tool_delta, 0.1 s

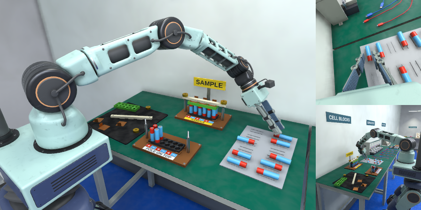R 435 471 719, 50 77 -41, -64 0 -77, 29. Base. Camera 1300, -3 44 90, 100 6 0

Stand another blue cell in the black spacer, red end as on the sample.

R493500508500500500500 B500500500
